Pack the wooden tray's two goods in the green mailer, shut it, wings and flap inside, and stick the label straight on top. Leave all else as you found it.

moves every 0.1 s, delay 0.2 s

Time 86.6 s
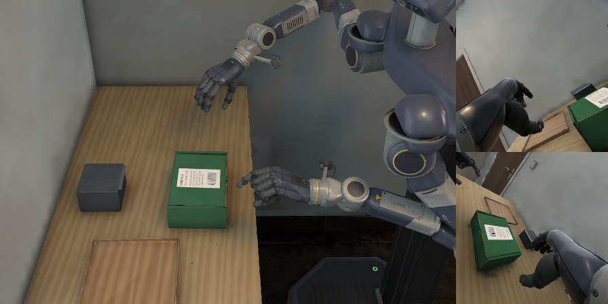C538 R494717574469593479435463434064t515507624i521586626m504586626r487587622l473589609e581666656 L516721488415553501553585500037t515489624i515418626m506457574r490460566l479461560e645738465

done
